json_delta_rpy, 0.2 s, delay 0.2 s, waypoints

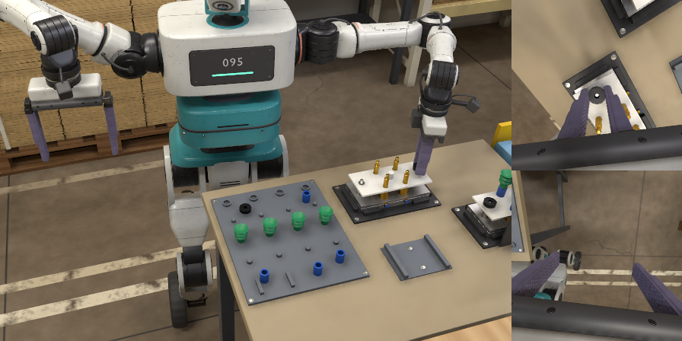R 370 -348 256, 0 0 -100, 0 -100 0, 128. L 321 446 78, 0 0 -100, 96 -27 0, 27. Base. Camera 1365 -159 991, -76 14 -64, 17 99 1

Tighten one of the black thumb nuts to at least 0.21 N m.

{"right": {"position": {"x": -0.3, "y": -0.2, "z": -0.2}}, "left": {"position": {"x": -1.1, "y": -0.2, "z": -0.1}, "rotation": {"roll": 0.0, "pitch": 0.0, "yaw": -28.0}, "grip": 0.14}, "base": {"forward": 0.1, "left": 0.0, "turn_left": 0.0}}
